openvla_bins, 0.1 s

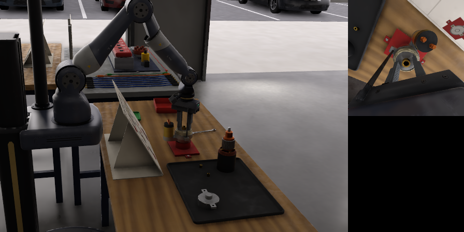R 44 42 1745, -5 93 36, -90 -20 38, 36. Base. Camera 783, 4 -93 -36

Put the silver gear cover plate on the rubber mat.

128 128 128 128 128 128 1 128 128 128
